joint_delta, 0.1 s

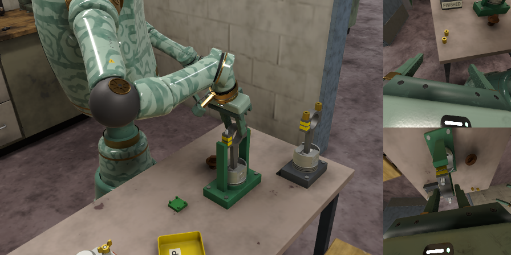R joints 26 68 -44 126 84 -81 28, 365 -270 1013, 24 24 -94, -71 71 0, 36. L joints -7 43 -32 103 84 -28 118, 346 169 875, 47 -67 -57, -87 -44 -20, 110. Torso joints 469. Base. Camera 248 -1158 1555, 0 86 -52, 100 -2 -4

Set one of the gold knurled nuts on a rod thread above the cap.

R510511505512518491507500 B500500500
